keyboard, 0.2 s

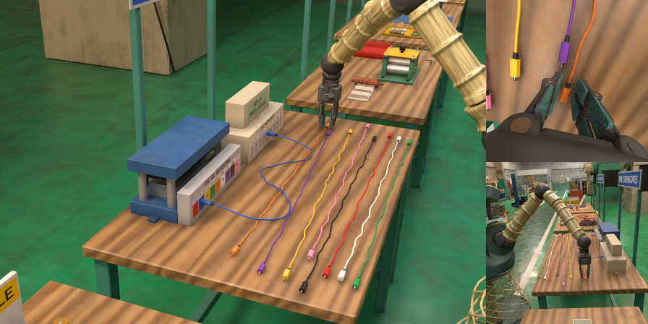R 342 834 2173, 0 100 0, -93 0 37, 27. Base. Camera 1715, 1 42 91, 100 -2 0

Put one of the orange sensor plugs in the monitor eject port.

> f9
